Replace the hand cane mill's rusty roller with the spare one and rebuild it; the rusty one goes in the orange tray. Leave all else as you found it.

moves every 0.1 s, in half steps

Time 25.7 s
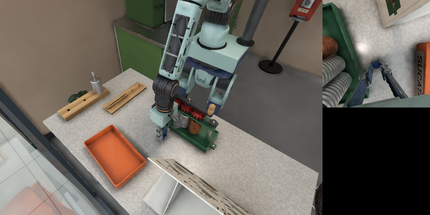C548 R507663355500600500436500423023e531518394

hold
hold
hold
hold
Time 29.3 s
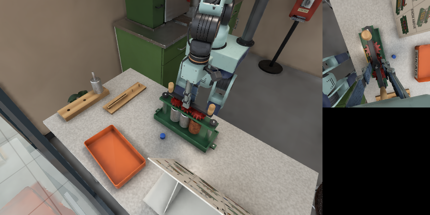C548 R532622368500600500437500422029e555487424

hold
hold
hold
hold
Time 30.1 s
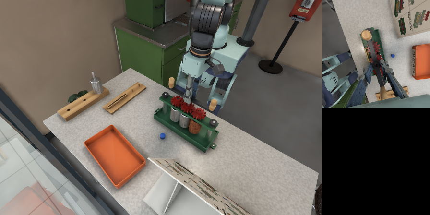C548 R532614369500600500437500422028e557486429

R518456484
R537466467
R559478446
R577488433
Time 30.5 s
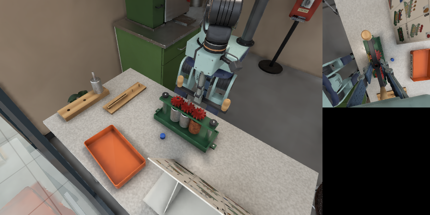C548 R540608362500600500437500422028e559485430

R583500428
R583506428
R582514429
R580520431
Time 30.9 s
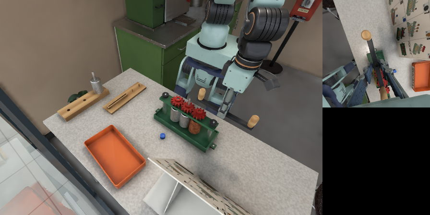C548 R560611344499600501437500422028e563489418

R580528431
R579532432
R576540435
R573548437e522548435
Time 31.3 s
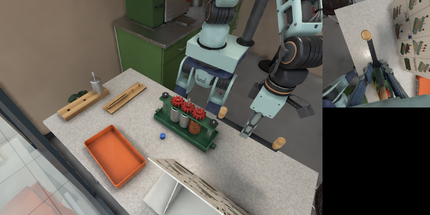C548 R577619330499600501437500422028e569498404

R568560441
R562568444
R555578450
R546586459
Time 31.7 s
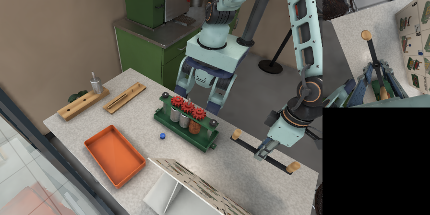C548 R590635319499600501437500422028e575511390

R536594468
R527598476
R515596484
R506584492
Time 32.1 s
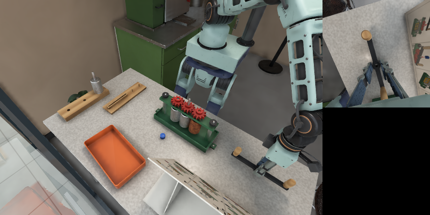C548 R596656314500600501437500422028e580527379

R500560497
R499534499
R499512499
hold
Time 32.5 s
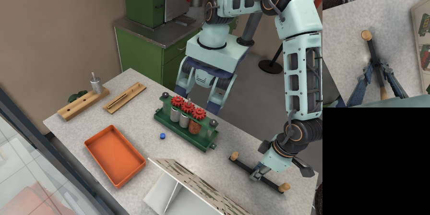C548 R596663314500600500437500422028e581533377

R499504501
hold
R499506501500502500519
hold
R500504500500500500500
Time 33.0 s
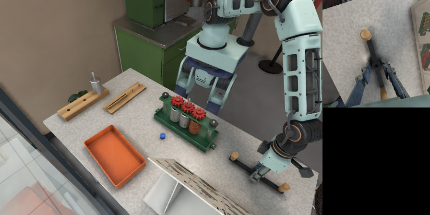C548 R596664314500600500437500423043e581533376

hold
R500494500
R499474501
R497452503500498500494
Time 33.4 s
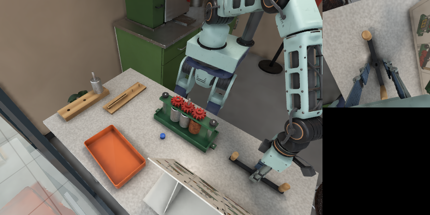C548 R596660314500600500437500422048e581531377

R490438509500494500500e481456520
R478436520500488500500
R456432534500486500500
R444428551501484499500
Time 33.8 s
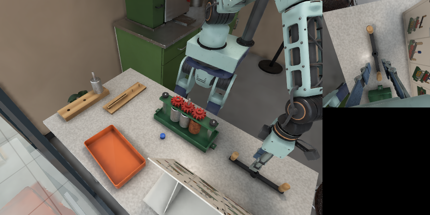C548 R589645319500600499444499417042e576519384

R432430559503484500500
R429436561501486501500
R429442561501486501500
R426444564503486500500
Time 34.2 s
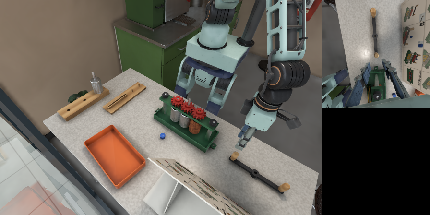C548 R574631333500600499454499411042e567504397

R424448565503486500500
R424450565503488500500
R424450565501488501500
R423452567501486501500
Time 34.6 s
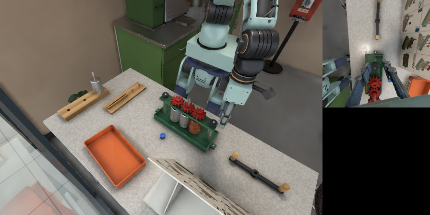C548 R557620347500600499463499407042e560493412

R421458568503486500500
R420462569503486500500
R420468569501484501500
R424476568501482501500
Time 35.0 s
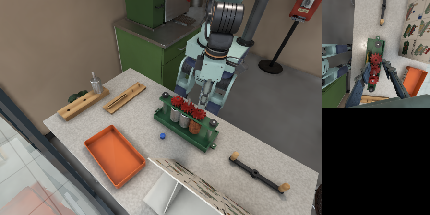C548 R540612362500600499474499403042e556486427

R441494554503482500500
R457512536503482500500
R479514516
R494504505501496501500
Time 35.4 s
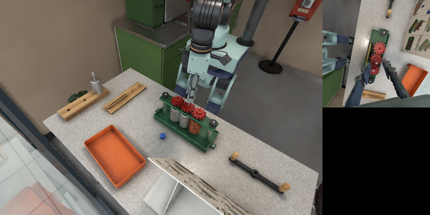C548 R532613369501600500484500401042e554485432

R500500500
hold
hold
hold
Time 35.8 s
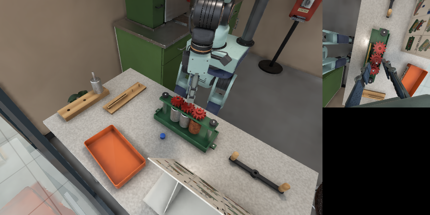C548 R532613369500600500485500401042e555485431

R500524500
R500548500
R499560499
R500554500e476518468
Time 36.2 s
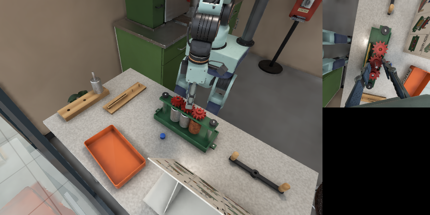C548 R532622369500600500485500401042e552487426

R500536500
R500516500
hold
hold
R500500500
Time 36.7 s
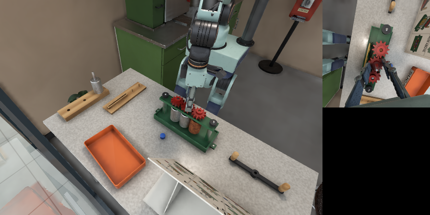C548 R532626369500600500485500401042e550489423

R500496500500500500490
R500494500500500500490
R501496499499500501460
hold
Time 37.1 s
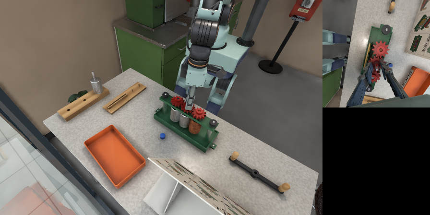C548 R532625369500600500485500401027e550489424

R500500500
hold
hold
hold
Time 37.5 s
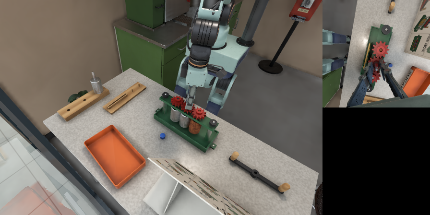C548 R532625369500600500485500401023e550489424

R500476500
R500450500
R501428501
R503418500
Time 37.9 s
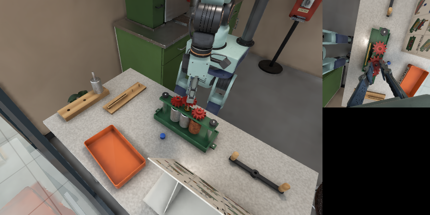C548 R532614369500600500485500401023e553486430

R519422491
R541436479
R568466465
R589494458
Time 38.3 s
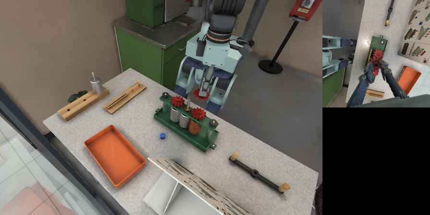C548 R541602364499600500484500401023e559483436

R593520457
R590540457
R581556459
R576566461
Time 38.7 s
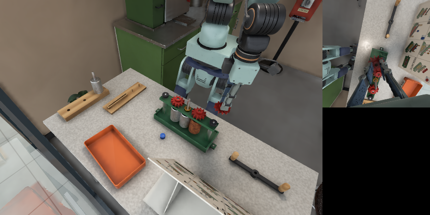C548 R562612354499600501485501401023e560487425

R565578468
R557586473497502497500
R547592477
R538596482499500499500
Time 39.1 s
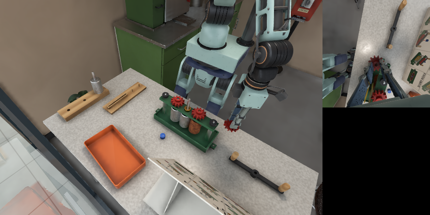C548 R573629349500600500484500401023e562495409

R528602486
R518602490
R510598493
R504586499
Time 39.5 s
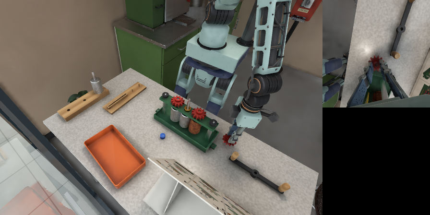C548 R578654347500600500484500401023e566507393

R503560500e500538465
R499534499e498524480
R499514499e500510492
hold
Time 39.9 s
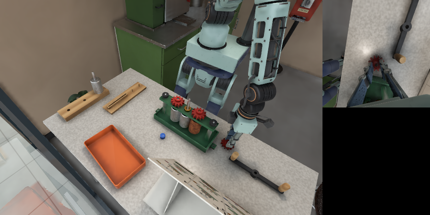C548 R578660347500600500484500401023e567513388

hold
R499504501
R499506501500500500519
hold
hold
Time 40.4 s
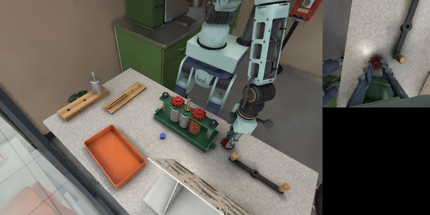C548 R578661347500600500484500401027e567513388

R499500501
R499498501
R499482501
R499460501
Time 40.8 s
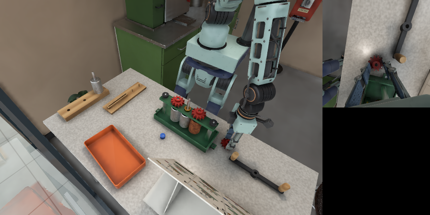C548 R578661347500600500484500401042e566512388

R499432501500504500500
R494412503500510500500
R485400508500514500500
R478400514500516500500
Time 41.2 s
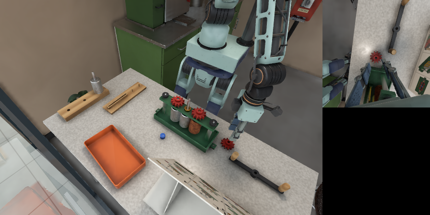C548 R576642348500600499478499403042e565501400

R466402519501518499500
R456406526503520500500
R443416530503522500500
R434426535500524500500
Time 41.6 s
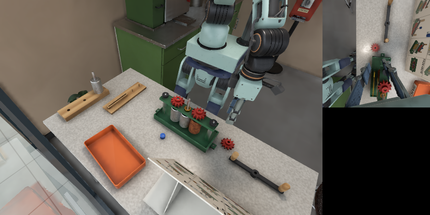C548 R567621353500600500463500407042e563490417

R426438540500524500500
R420448545503524500500
R415464547503526500500
R408476548501528501500
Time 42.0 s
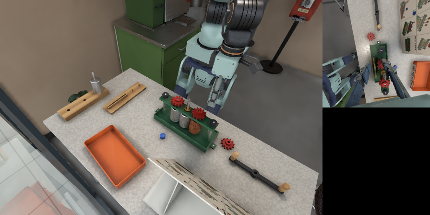C548 R550609362500600500446500416042e561485431

R407492549501530501500
R407506552501532501500
R411528548500532500500
R421544541500532500500
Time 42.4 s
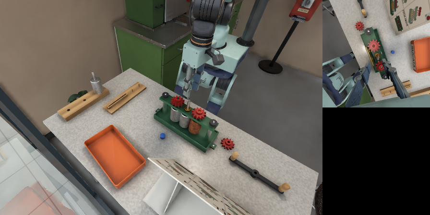C548 R530611373501600499428500431042e557484435

R446552530501530501500
R472548514501522501500
R491532505501512501500
hold
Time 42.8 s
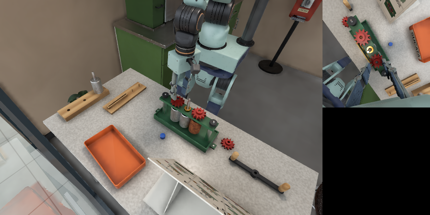C548 R522620377501600500417501444042e553486429

R500500500
hold
R500502500
R500514497500498500500
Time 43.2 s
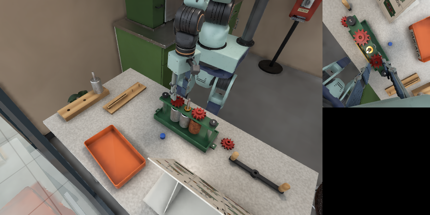C548 R522621377500600500417500444042e553486429

R500524497500496500500e485508486
R500522497500496500500
R500512500
hold
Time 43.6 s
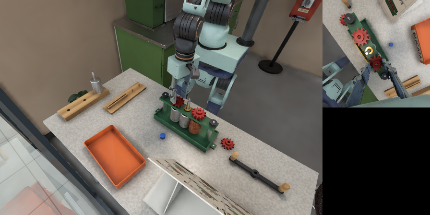C548 R522625377500600500419500442042e550488426

hold
R500500500500500500460
R500500500500500500460
R500500500500500500460
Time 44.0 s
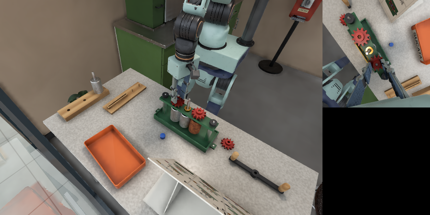C548 R522625377500600500419500442028e550488426

R500500500500500500466
hold
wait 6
R501500501
hold
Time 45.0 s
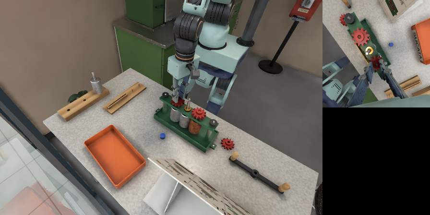C548 R522625377500600500419500442023e550488427

hold
hold
R501472501
R497446503
R480436507
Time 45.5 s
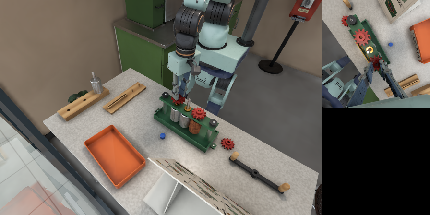C548 R522619377500600500419500442023e552486430

R455444513
R430468520500502500500
R412492528
R409522528
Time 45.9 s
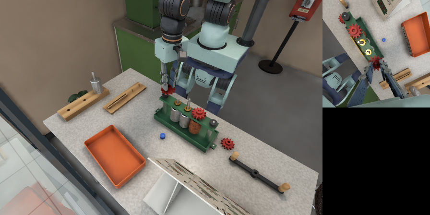C548 R511612380500600500418500442023e551485434

R416546527
R431568522
R442580517
R457590512
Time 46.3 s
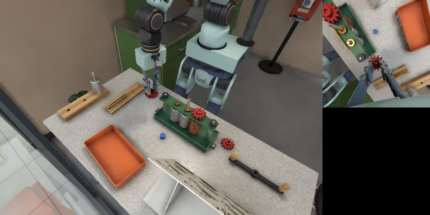C548 R494623386501600500418501442023e538491426

R468594510
R478598506
R484596503e441552464
R491592502e446554467
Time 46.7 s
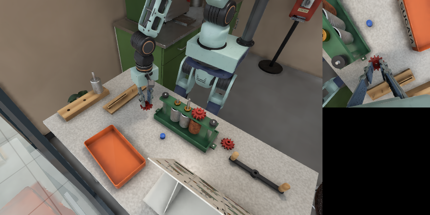C548 R487644388501600500418501443023e524503416

R497578500499502501500e458548471
R501556501e470536479
R500532500e484522488
R500514500e493512495
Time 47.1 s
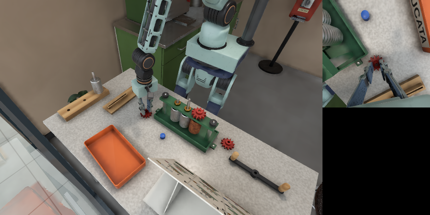C548 R486660388500600500418500443023e518511412

hold
hold
hold
R500506500500500500519
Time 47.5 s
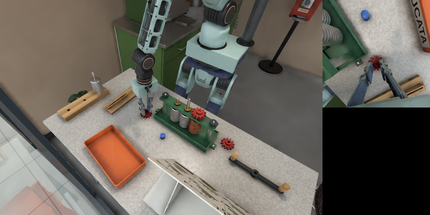C548 R486660388500600500418500443023e518511412

hold
hold
hold
hold
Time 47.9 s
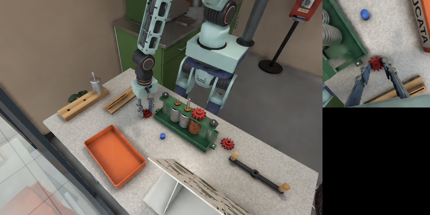C548 R486661388500600500418500443042e517511411

hold
R500490500
R500472500
R501446499
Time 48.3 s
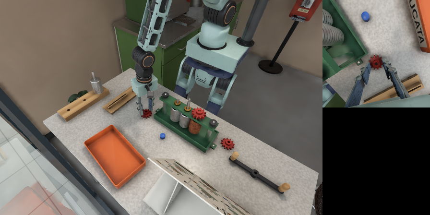C548 R486658388500600500418500443042e519509413

R504420499
R509402498
R514394495
R522394488
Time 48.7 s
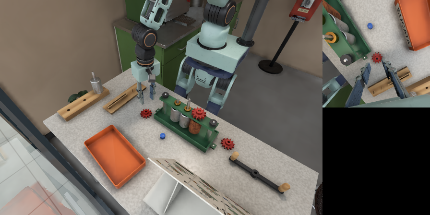C548 R488638387500600499418499443042e530497420

R532396485
R544402480
R555412472
R566424465
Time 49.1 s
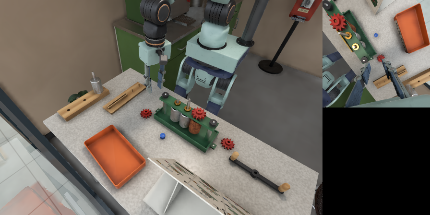C548 R499614382499600499418499443042e545488429

R577438460
R587454456
R595472453
R596492451
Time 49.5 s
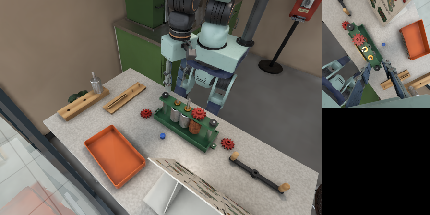C548 R518606372499600500418499443042e555484434

R596510451
R593528451
R586546455
R568554465
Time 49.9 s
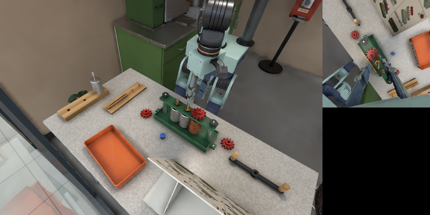C548 R536611363499600501418500443042e558486428

R544556477
R520542490e489512472
R506520497
R500504500
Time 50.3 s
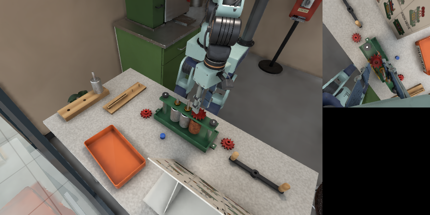C548 R542620360499600500418500443042e557488422

hold
hold
R500516500
R500530500499498499500
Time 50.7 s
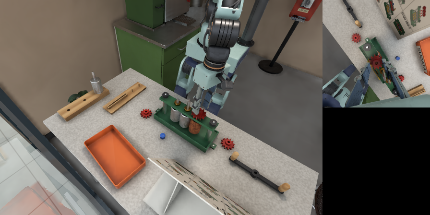C548 R542622360500600500418500443042e556489421

R500526500
R500512500500498500500
hold
hold
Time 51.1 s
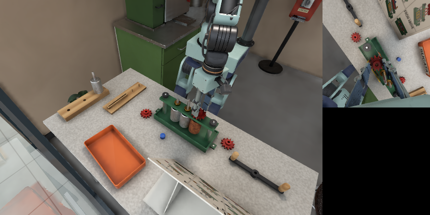C548 R542625360500600500418500442042e556490419

R499500499500500500460
R500500500500500500460
R500500500500500500460
hold
